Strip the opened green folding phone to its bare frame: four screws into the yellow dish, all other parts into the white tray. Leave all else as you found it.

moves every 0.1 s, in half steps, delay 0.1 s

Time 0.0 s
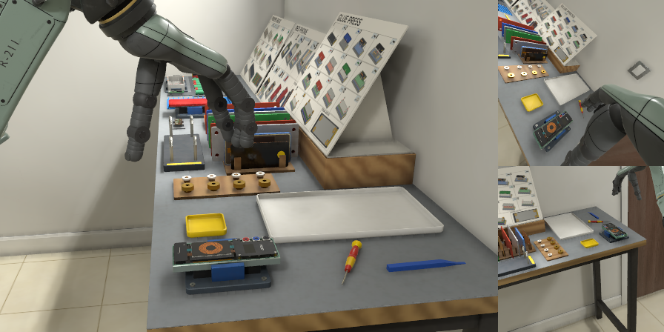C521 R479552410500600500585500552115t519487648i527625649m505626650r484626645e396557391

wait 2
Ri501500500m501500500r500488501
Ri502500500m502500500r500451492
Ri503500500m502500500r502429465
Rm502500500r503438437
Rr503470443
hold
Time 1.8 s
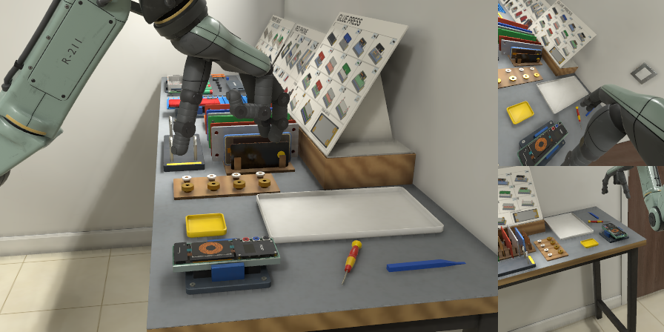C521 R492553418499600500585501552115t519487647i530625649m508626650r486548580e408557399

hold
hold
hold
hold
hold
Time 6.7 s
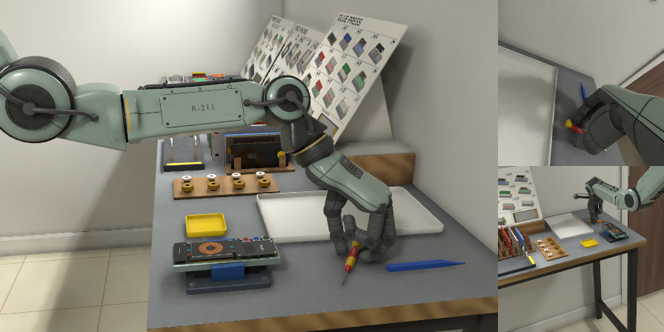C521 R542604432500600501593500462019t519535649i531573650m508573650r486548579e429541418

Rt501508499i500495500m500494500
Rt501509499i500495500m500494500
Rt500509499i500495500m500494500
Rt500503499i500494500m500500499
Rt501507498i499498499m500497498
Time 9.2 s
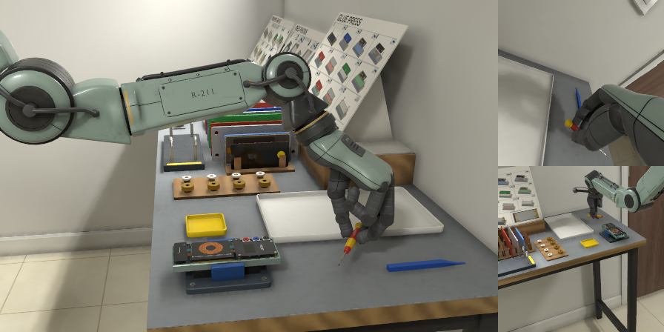C521 R542595432500600500593500462007t519540649i531566650m508566650r486552567e429541418

R468456501500498500500
R456462501500492502500
R446480500500482502500
R438496500498474502500
R432504500498472502500
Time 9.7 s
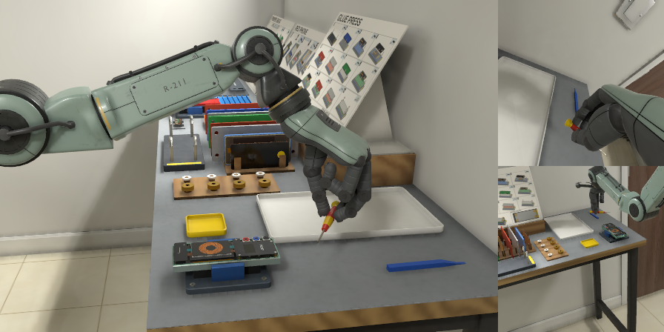C521 R530586432501600500596499471007t519540649i531566650m508566650r486552567e421548416

R432506502500472502500
R432506500500472502500
R434506500498472502500
R434506500498472502500
R434506500500472502500
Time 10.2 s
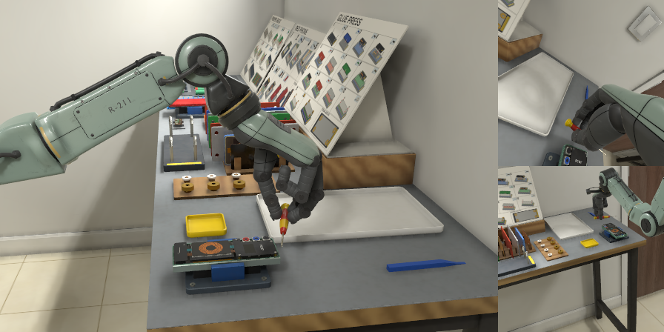C521 R512587432501600498600499498007t519540649i531566650m508566650r486552567e404558411

R440506500500476502500
R452504500500480502500
R474502499500488502500
R492502500
R500502500
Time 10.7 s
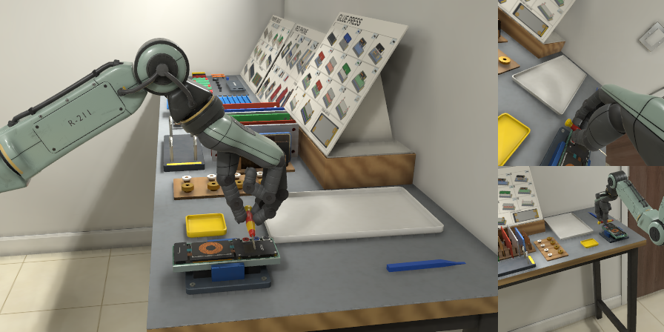C521 R500588432501600498599500515007t519540649i531566650m508566650r486552567e392563407

hold
hold
hold
R498514500
R498526500
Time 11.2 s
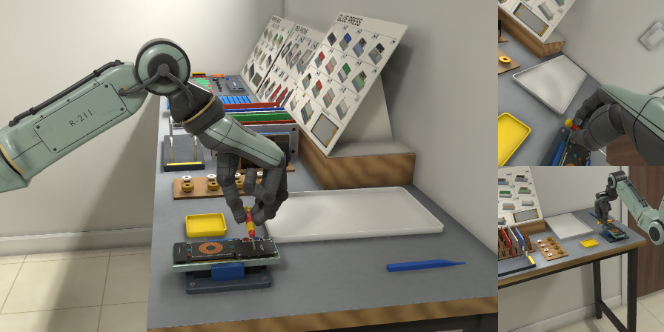C521 R500589432500600498599500515007t519540649i531566650m508566650r486552567e393563407

R498526500
R498518500t501510497i499497499m499496498
R498510500t500503499i500499499m500498499
R500504500t500499500i500501500m500501500
hold
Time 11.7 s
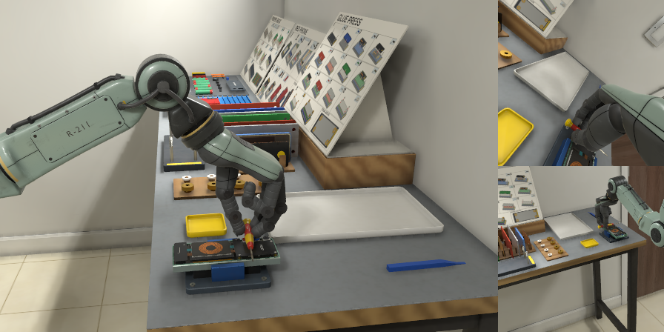C521 R499594432500600498599500515008t519539649i531567650m508566650r486552567e391564407

Rt500499500i500501500m500501500
Ri500501500m500501500
Rt500497500i500503500m500504500
Rt500494499i500507500m500510500r500498504
Rt500492499i500510500m500515499r500497507
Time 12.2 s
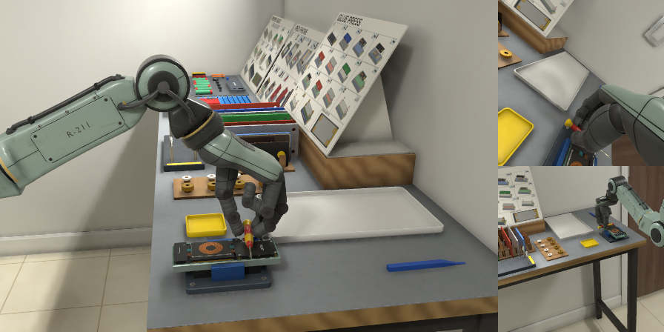C521 R499594432500600498599500515013t519537649i531569650m508569650r486552567e391564407

Rt500496499m500514499r500497508
Rt500499500m500507500r500498507
Rt500502500i500502500m500499501r500499506
Rr500500504
Rm500496500
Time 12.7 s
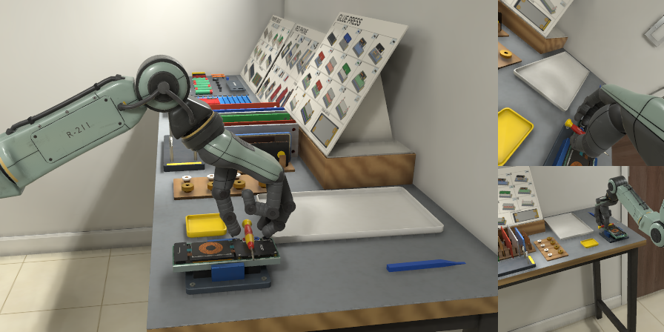C521 R499594432500600498599500515029t519532649i531579650m508582650r486548578e391564407

hold
hold
R500500506482500497500
R498502512464500495500
R497504516454500492500
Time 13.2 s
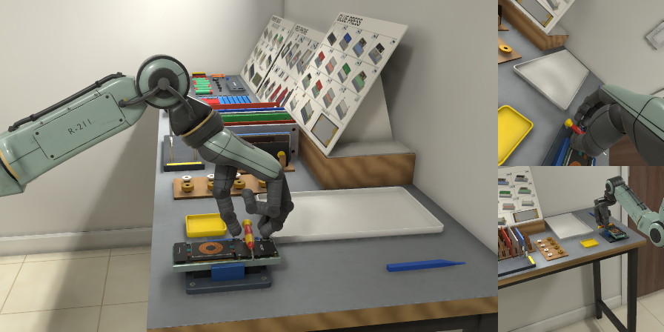C521 R499594432501599489599500515027t519533648i531579650m508579650r486548579e391564407

R499504516450500492500
R497506516450500492500
R497506516450500492500
R500506514450500492500
R500508514450500492500
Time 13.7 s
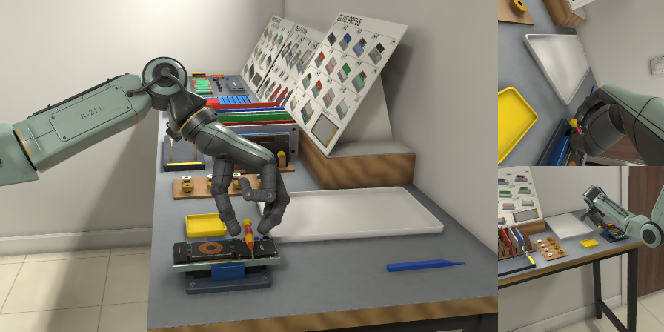C521 R499595434508583445599500514027t519533648i531579650m508579650r486548579e391563416

R498510512450500494500
R498510508450500494500
R500510504454498492500
R500508504460498493500
R498506502476500497500
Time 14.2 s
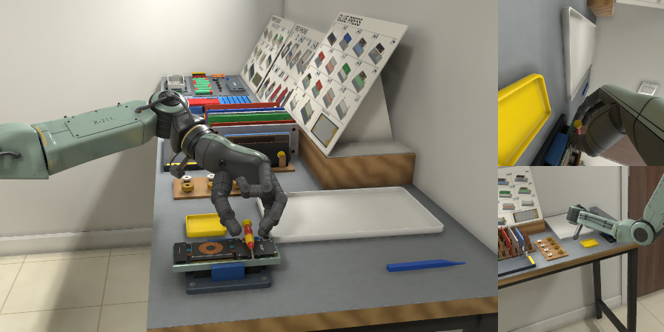C521 R499596435512550414599500514027t519533648i531579650m508579650r486548579e394560425

R500502502492500500500
R500500500
hold
hold
hold
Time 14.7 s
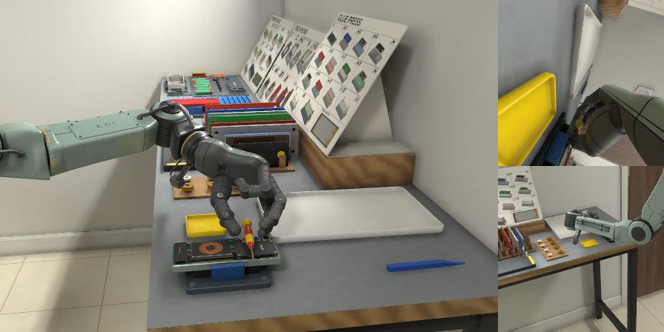C521 R499596435513544411599500514027t519533648i531579650m508579650r486548579e395559427

Rt500503500i500497500m500497500
Rt500504500i500496500m500495500
Rt500504500i500496500
Rt500504500i500495500m500495500
Rt500504500i500495500m500495500
Ri500495500m500495500
Rt500504500i500495500m500495500
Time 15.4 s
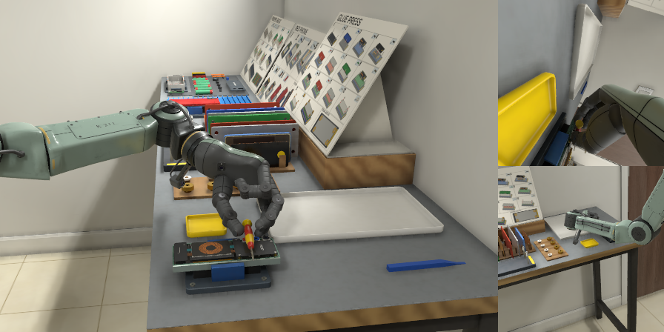C521 R499596435513544411599500514014t520539649i531572650m508572650r486548579e395559427

Rt500504500i500495500m500495500
Rt500504500i500495500m500495500
Rt500502500i500495500m500495500
Ri500499500m500499500
Rt500506498i499499499m500499498r500500499
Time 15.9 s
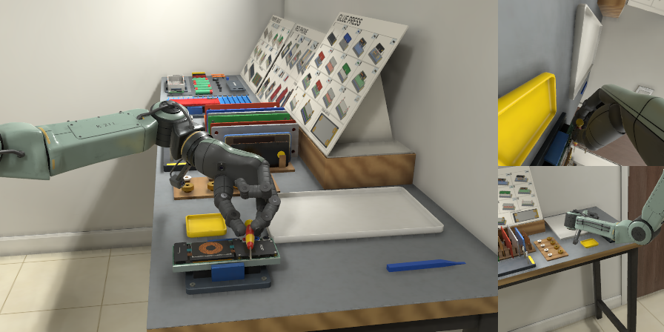C521 R499596435513544411599500514005t520542649i531566650m508565650r486548579e395559427

Rr500500496
Rt501508498i499497499m499497499
Rt501506498m499496499r500500496
Rt500506499r500500497
Rt500504499i500498499r500501497
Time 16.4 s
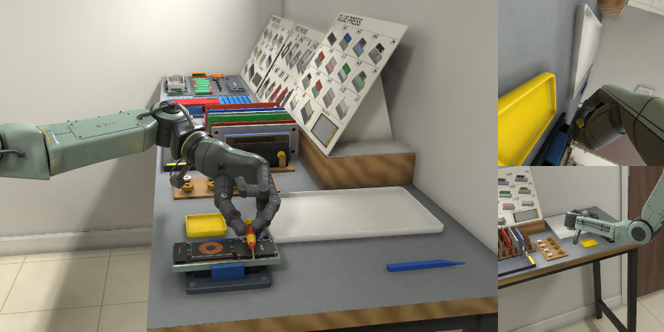C521 R499596435513544411599500514004t520543649i531565650m508566650r486548575e395559427

Rm500497499
R500494500t501505499i500499500
R500484500
R500484500
hold
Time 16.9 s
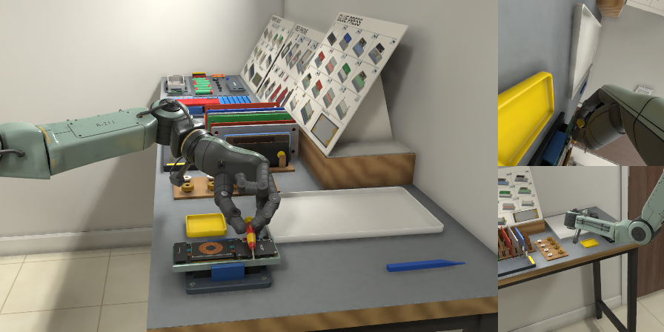C521 R499595435513544411599500514004t520543649i531565650m508566650r486549572e395559427

hold
hold
hold
R500496500
R500484500e500486500
R500470500e500468500
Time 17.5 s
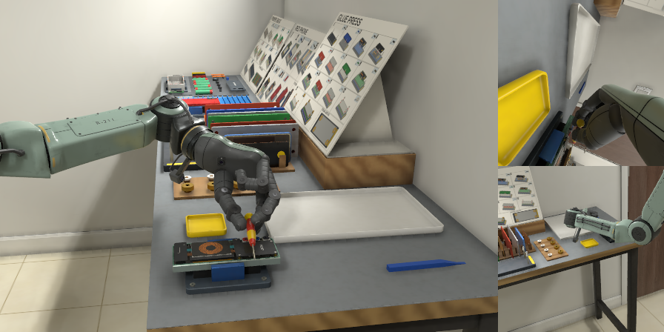C521 R499594435513544411599500514004t520543649i531565650m508566650r486549572e395559427

R500458500e500458500
R500448498e498458498
R500450498e498460498
R500458500e500460500
R500462500e500460500
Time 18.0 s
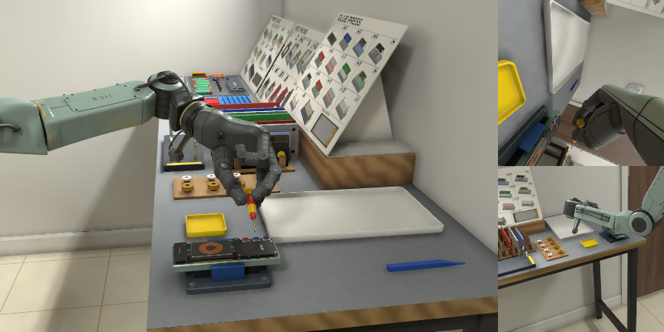C521 R499582435513544411599500514004t520543649i531565650m508566650r486549572e395549427

R500462502e500460500
R500460500e500460500
R500460500e500460500
R500460500t499505498r500500501e500460500
R500462500e500460500
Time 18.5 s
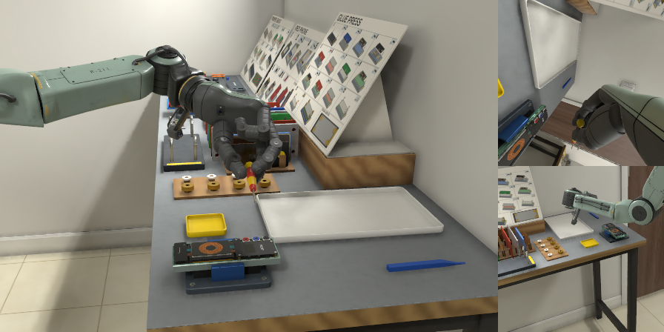C521 R499571435513544411599500514004t520543649i531565650m508566650r486549572e395538427

R500468500e500460500
R500482500e500468500
hold
hold
hold
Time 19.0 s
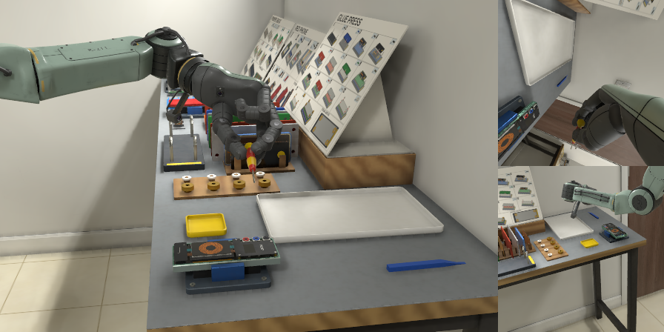C521 R499564435513544411599500514004t519543649i531565650m508566650r486549573e395529427

hold
R498498500
R500496504506502498500
R506492512516506497500
R510484512532510493500
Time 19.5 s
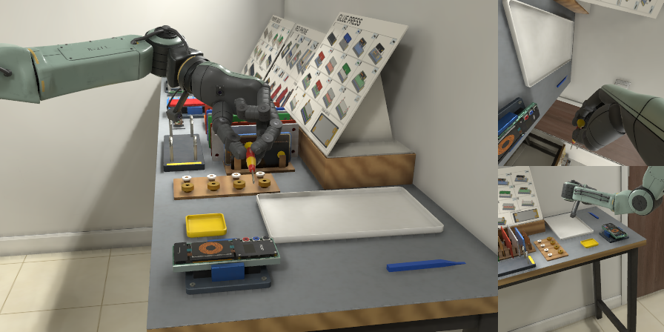C521 R499564436512547412599499513004t519543649i531565650m508566650r486549573e395529427

R512478502548514488500
R512478490559518486500
R511478482561520486500
R509482476561520486500
R505488470561518484500
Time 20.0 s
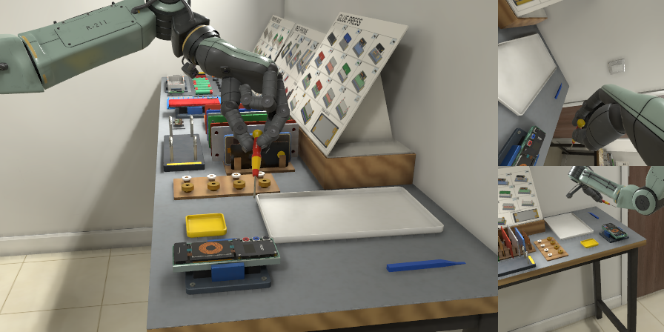C521 R502560436508582444599485493004t519543648i531565650m508566650r486549573e396530423

R501494466561518484500
R497500460561520486500
R495506456561520486500
R494514454561520486500t500505499i499498499m500496498r500500499
R491520456559518486500
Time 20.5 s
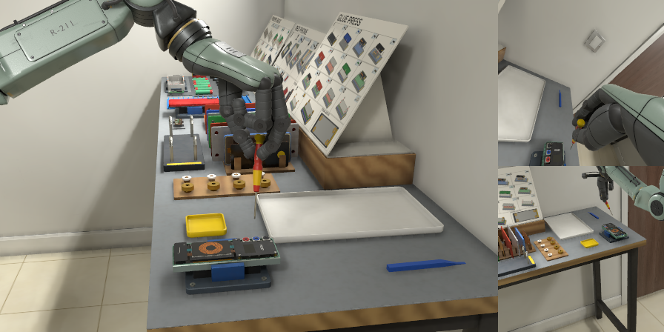C521 R502561428516599497593484466003t519543648i531565650m508566650r486549573e388535410

R489526458553516486500
R491530468540514489500i500499500
R494538486
R498534498504502498500
R500518502
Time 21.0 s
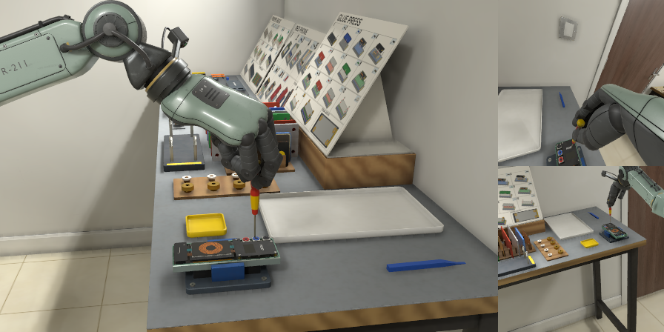C521 R501569422525592529587492451004t519543649i531565650m508566650r486549572e375538402

hold
R500500500498500500500
hold
hold
hold
hold
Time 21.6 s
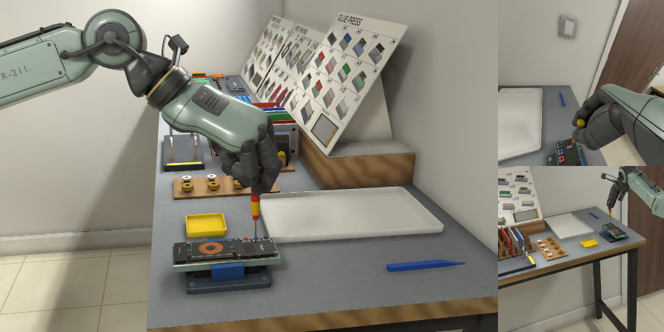C521 R501570422526592528587491451004t519543649i531565650m508566650r486549572e375538402

R498506500
R498514500
R500514500t500504499m500497499r500500501
R500510502498500502500i500499500
R500508504492500508500t500503499r500500502
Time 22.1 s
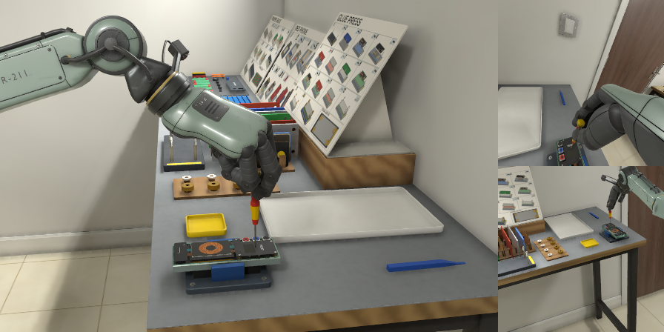C521 R501572422526592528587491451004t519543649i531565650m508566650r486549573e374538402

R502508506486500514500
R506506506477500517500r500500502
R506504506471500521500
R506502506471500523500i500500499m500497499r500499502
R504504508473500521500t500503500
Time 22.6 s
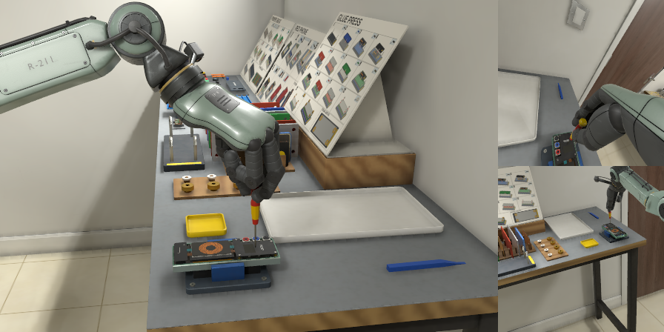C521 R501574422514598513588494452004t519542649i531565651m509566650r486549575e382536405

R504504506479500515500
R502504502488500510500r500500501
hold
Rm499499499
hold
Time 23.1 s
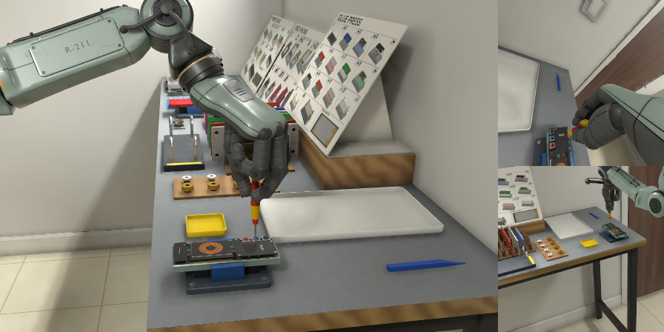C521 R501574423502600497588497453004t519542649i531566650m509565650r486549577e391534409

hold
R500494500t501506498i499497500m500497499r500500499
R498488502500504500500t501508497i499497499m500496498r500501497
R492488508500526500500t501506498i499497499m500497499
R488490514500550500500r500500497
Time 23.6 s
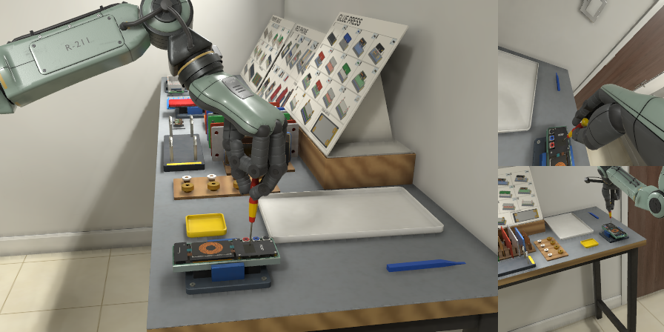C521 R501573423501600497586497449003t520544649i531566650m508565650r486549575e391534410

R481492519500566500500m500497499r500500497
R479492521500574500500t500506498i499496499m500496498
R479490521500578500500t500507498r500501498
R481492519500576500500r500501498
R488498512500556502500r500501498
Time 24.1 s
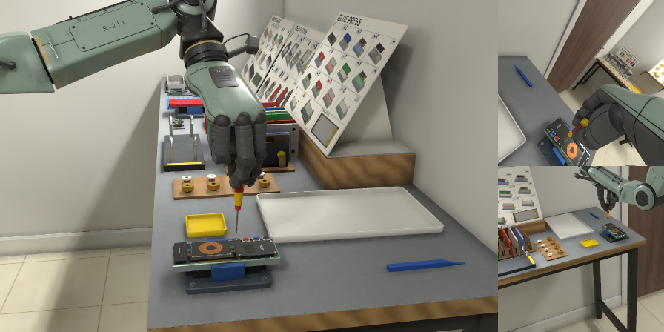C521 R495571428501600497537497407003t519543649i531565650m508565650r486550572e401529419

R496502506500532502500t501507498
hold
R500500500i499497499m500497499
Rt500505499i500498499
Rr500500501
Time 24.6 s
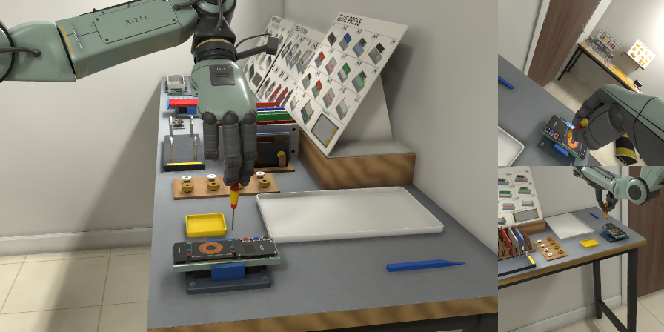C521 R494571429499600497517497401003t520543649i531565650m509565650r486551570e408525423

hold
Rr500499502
R500500500500502500500
R500504502496502498500
R500508502492500494500
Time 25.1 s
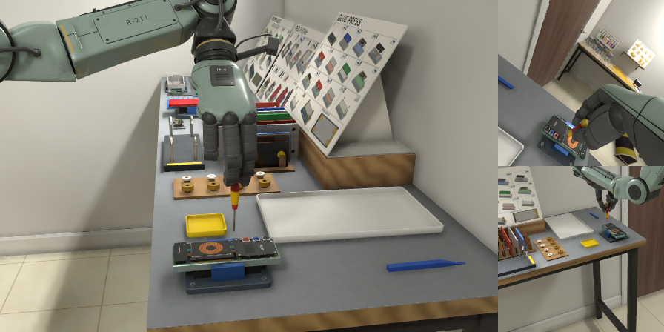C521 R494571429499600497516497401003t519543649i531565650m509565650r486550572e408525423

R500510502494500494500
R500512502
R500510500
R500508500
hold
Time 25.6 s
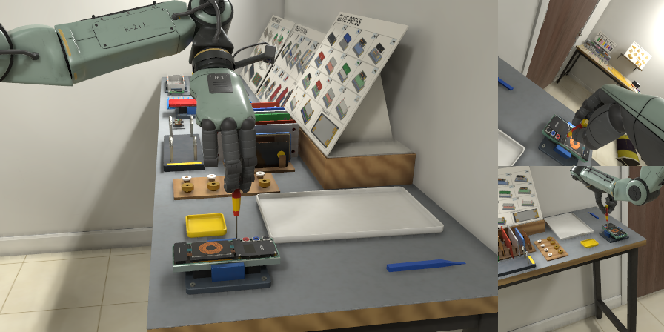C521 R494574429502600494516493402003t519543649i531565650m509565650r486550572e407525424

R498502500t501506499
Rt501507498
Rt501508498r500501499
Ri499497499m499496498r500501498
hold
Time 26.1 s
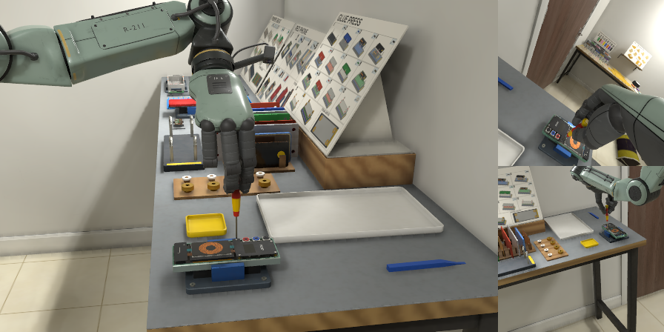C521 R494574429503600494516493402003t520544649i531566650m509565650r486550571e407525424

hold
R500494500r500500499
R500486500
R502486500t501505498m500497499
R502490500r500500501
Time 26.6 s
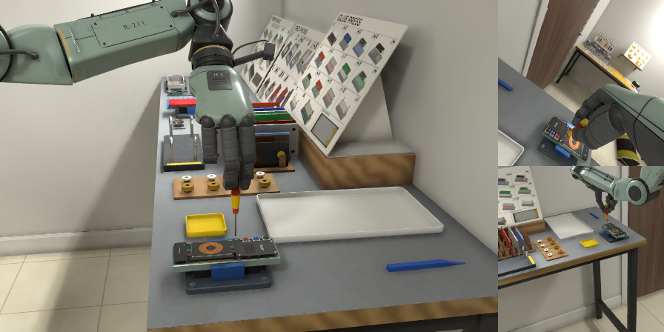C521 R494572429503600494516493402003t520544649i531566650m508565650r486551569e407525424

Rr500500502
hold
hold
R500504500498500502500
R498506500496500502500
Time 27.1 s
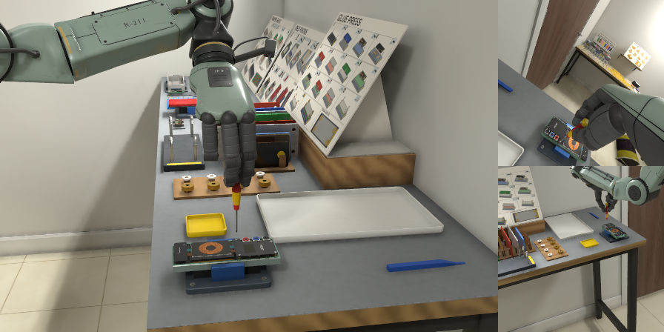C521 R494572429502600494516493402003t520543649i531565650m508565650r486551571e407525424

R498508500496500500500
R500510500
R500510500
R500508500
R500506500
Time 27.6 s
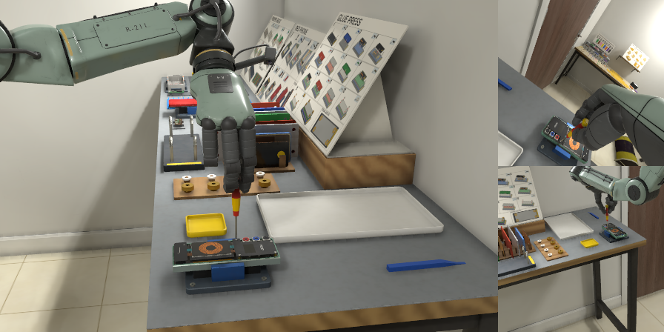C521 R494574429502600491516491402003t520543649i531565650m508564650r486551571e407525424

hold
Rt500507499
Rt500507498
Rt500508498r500500499
Rt500507498
R498502500500496500500r500500498
R498502500500478500500
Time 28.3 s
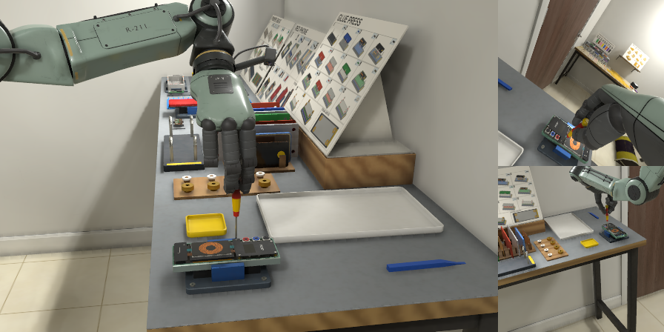C521 R494574429502600491516491402002t520544649i531565650m508565650r486551571e408525424

R498504500500458502500
R496504498500442500500
R496504498500432500500
R496504498500428500500
R496504498500428498500
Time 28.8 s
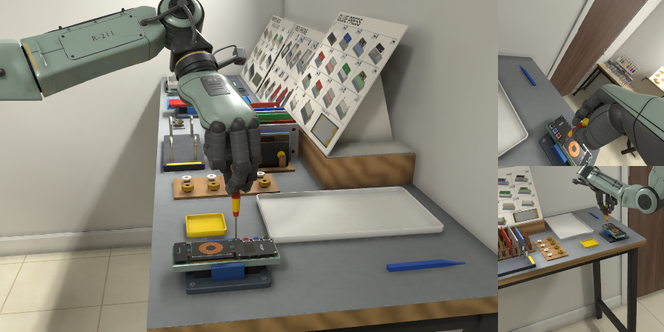C521 R494574429505600493555492417002t521544649i531566650m508564650r486551569e395531418

R498504496500428498500
R498504496500428500500
R498502496502432500500
R498502496502438498500i498494498
R498502496502440498500
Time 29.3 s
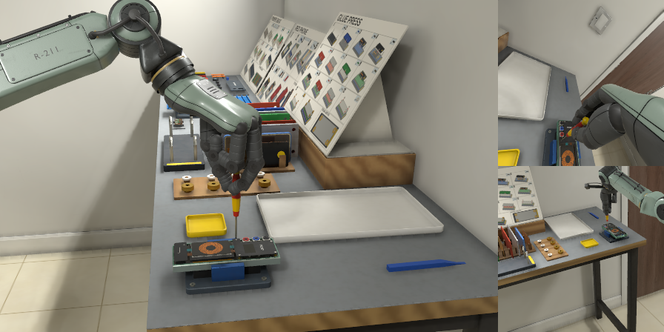C521 R493574429507600497595492469000t522545649i532567650m508561648r486551569e380537407

R500502496502442500500
R500504496500444500500
R500504496500446500500
R500502496502446500500
R502502498502444500500
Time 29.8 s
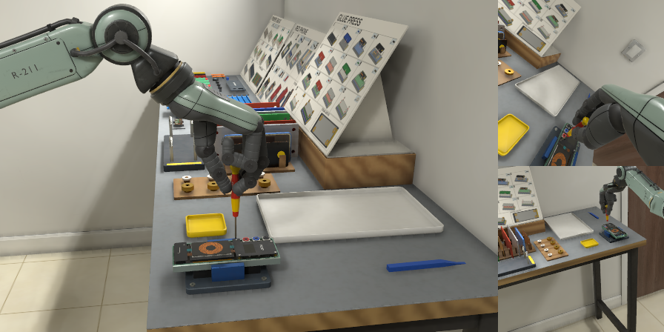C521 R493574428508600501597492522000t522545648i531567650m508561649r486551569e377538403

R502502498502440500500
R502502496502438500500
R502502496500436500500
R502502498500432500500
R502502498502428502500
